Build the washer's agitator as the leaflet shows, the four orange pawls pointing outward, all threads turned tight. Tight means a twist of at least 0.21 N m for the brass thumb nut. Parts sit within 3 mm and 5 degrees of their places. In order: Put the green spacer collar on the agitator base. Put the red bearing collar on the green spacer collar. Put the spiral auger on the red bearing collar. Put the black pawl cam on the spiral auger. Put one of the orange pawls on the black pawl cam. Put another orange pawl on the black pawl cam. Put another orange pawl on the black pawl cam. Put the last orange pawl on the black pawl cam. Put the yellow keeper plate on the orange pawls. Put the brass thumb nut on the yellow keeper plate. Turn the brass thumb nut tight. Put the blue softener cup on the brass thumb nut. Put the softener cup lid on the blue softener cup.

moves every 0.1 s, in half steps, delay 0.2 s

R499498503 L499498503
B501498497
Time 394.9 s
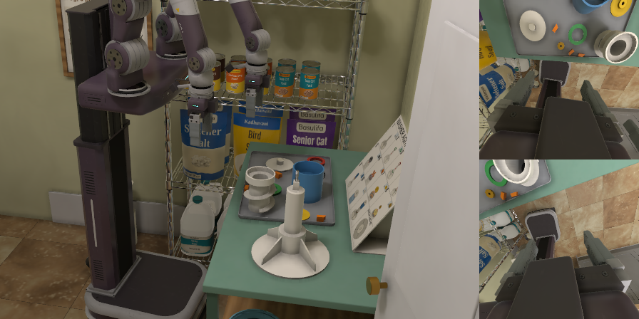C527 R482674629501600500474500404094e453556647 L521676688500600500474500403094e486567720

B505492488
B511483475
B516475463
B520467452
B523460442
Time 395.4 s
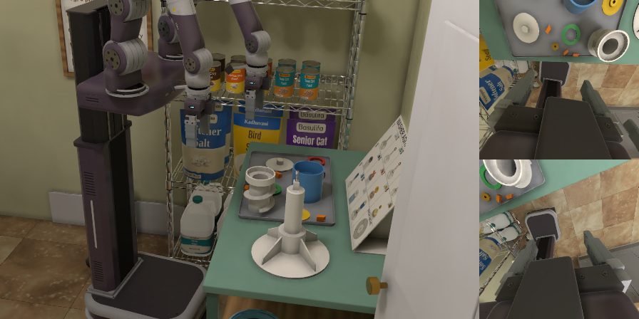C527 R479674623501600499469499405094e452556642 L521675679500600499469500405094e488567713

B526454433
B529450427
B531446422
B531444420
B531444419
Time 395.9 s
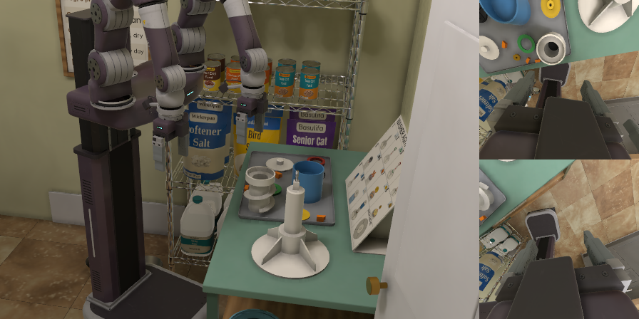C527 R462674585501600499448500415094e441556613 L516676631500600500448500414094e491567675

B530445421
B529449426
B527453432
B524459440
B520465449
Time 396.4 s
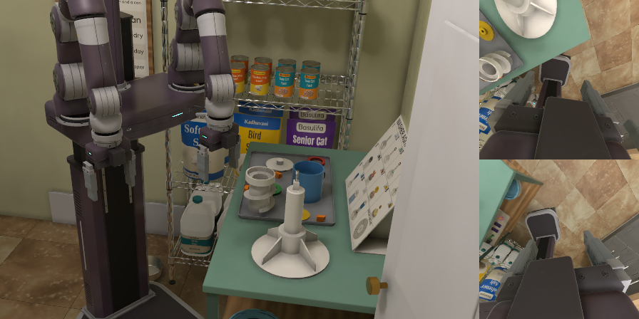C527 R429674546501600500426500433094e416556580 L493676575500600500427500432094e483567625

B516473460
B512481473
B507490485
hold
hold
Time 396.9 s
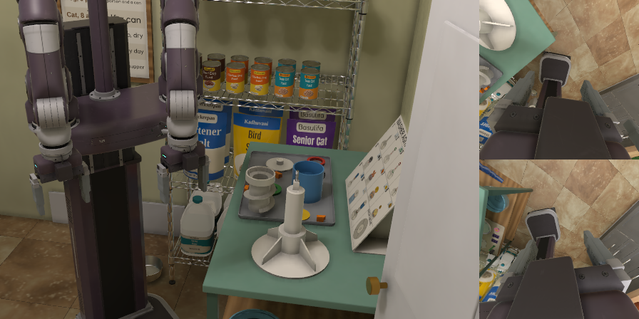C527 R408674530501600500417500444094e398556564 L475676549500600500417501444094e471567597

hold
hold
hold
hold
hold
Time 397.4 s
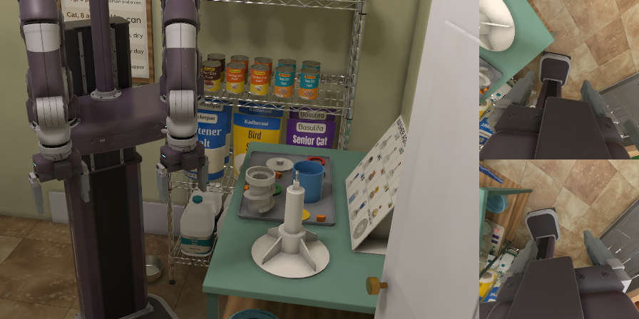C527 R408674531500600499417500445094e397556563 L476675549500600500417500444094e470567595

L500498504
hold
hold
E502500
E516500
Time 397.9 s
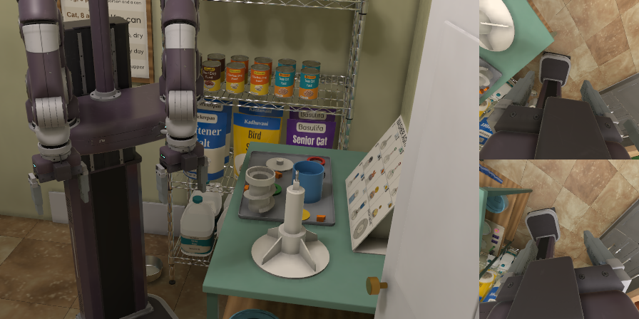C527 R408674531500600499417500445094e397556563 L476676549500600500417500444094e470567595

E542500
E575499
E607499
E633498
E648498
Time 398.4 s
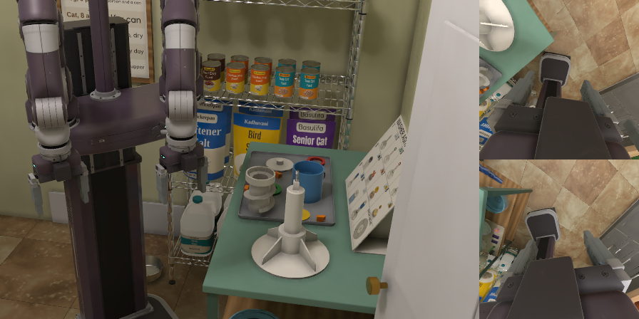C527 R408674530500600499417500445094e397556563 L476676549500600500417500444094e470567595

E649498
E639498
E616499
E584499
E549500
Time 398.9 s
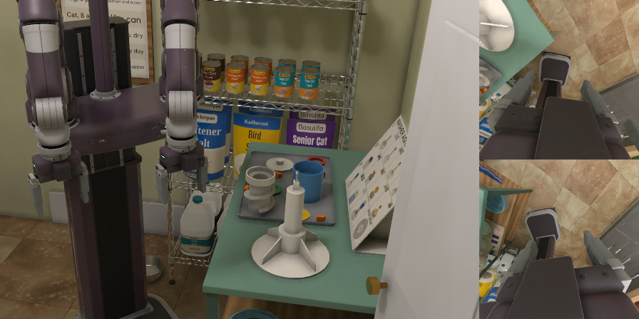C527 R408674530500600499417500445094e397556563 L476676549500600500417500444094e470567595

hold
hold
hold
hold
hold
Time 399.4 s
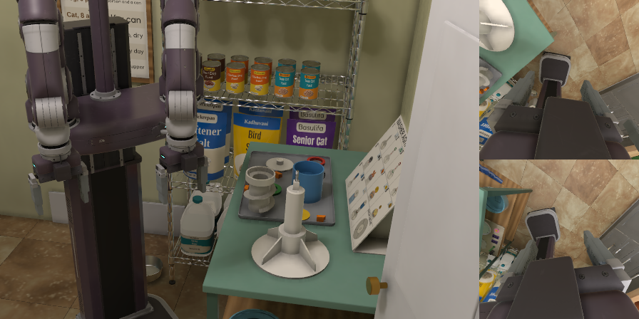C527 R408674530500600499417500445094e397556563 L476676549500600500417500444094e470567595

hold
L516496528496498500490
L532494556492494498500
L546490580488490498500
L554490592488488498500
L558490596488486496500
L558490596488484494500
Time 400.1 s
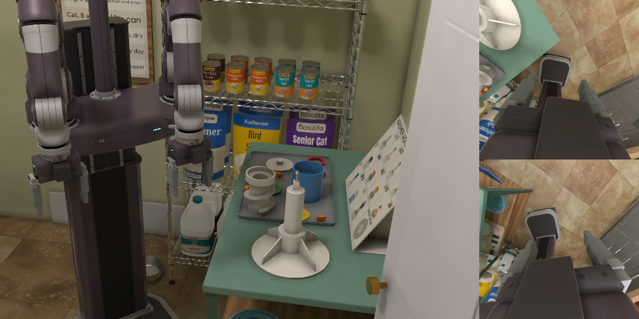C527 R408674530500600499417500445094e397556563 L481675558501600495419498441084e473562602

L558490596490480492500
L558490598490476492500
L560490598490472492500
L562490600490468490500
L560490598492466488500e498490564
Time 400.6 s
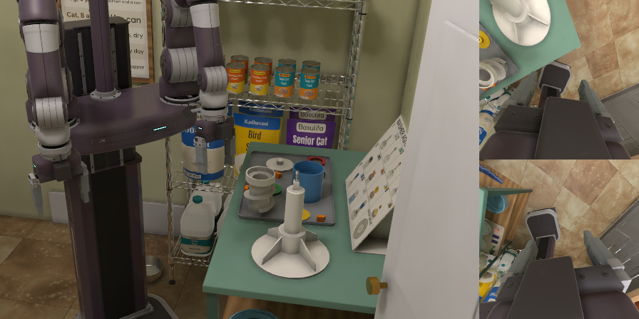C527 R408674530500600499417500445094e397556562 L496673583507598484429493429084e478555621

L562490598494464488500e494494560
L562490596496464488500
L562488596496462488500
L562488594498462488500
L560488594498462488500
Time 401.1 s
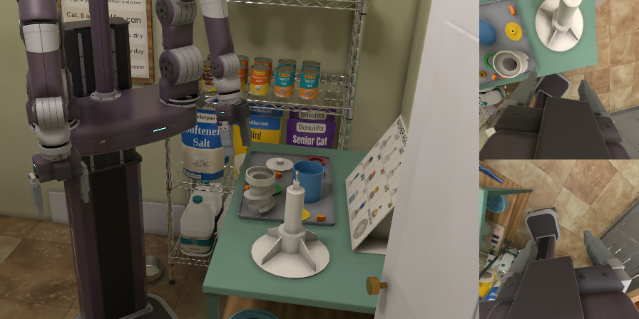C527 R408674531500600499417500445094e397556563 L510671606521596480453492412084e478552636

L558488596500462488500e500498526
L558488600502462488500e508496522
L560490604502462486500
L558492606504462486500
L558490610506464486500
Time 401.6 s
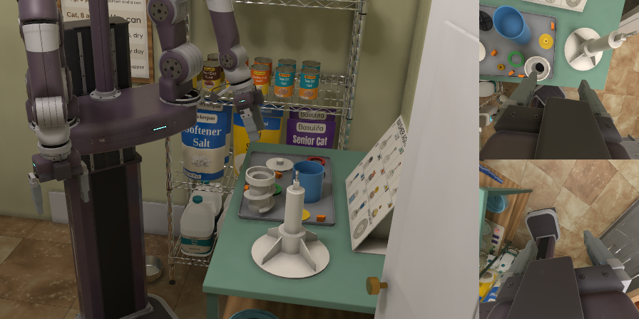C527 R408674531500600499417500445094e397556562 L523668627535593487484492402084e477551644

L560486612506464484500
L560488614508466484500
L560488612510470486500
L556488608510474486500e534508528
Re502498500 L552488602510478488500e540504530
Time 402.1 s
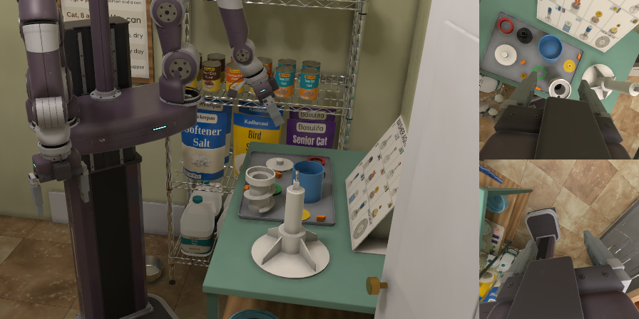C527 R408674531500600499417500445094e397556562 L538666653548588502514495401084e482553649

L538490580510484490500
L526494554508490492500
L512496528504494496500
L504496510
hold
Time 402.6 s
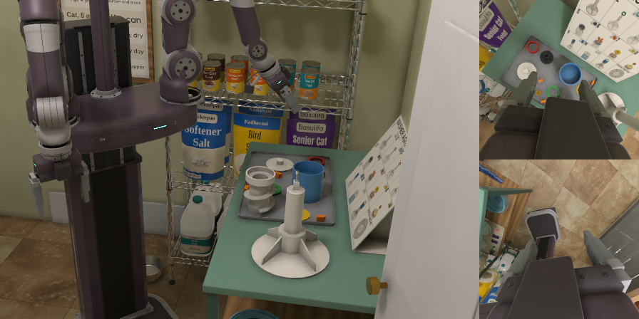C527 R408674531500600499417500445094e397556562 L550664674554582516529499404084e490554656

hold
L496524498500508498500
L490554494500516494500
L486578490498524492500
L482592486498528490500
